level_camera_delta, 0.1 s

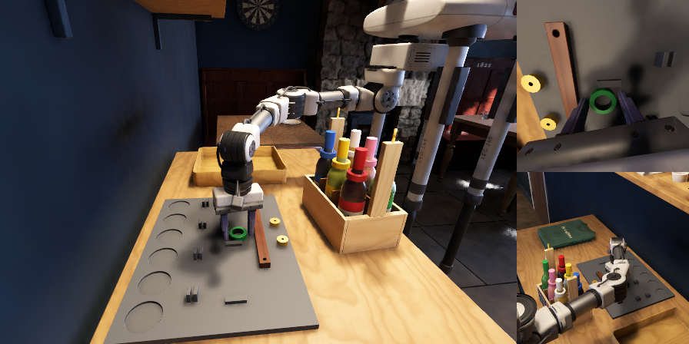R -43 399 535, -1 100 0, -96 0 -30, 53. Base. Camera 427, 1 40 92, 100 -2 0

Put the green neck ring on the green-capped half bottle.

R500500500500500500492 B500500500
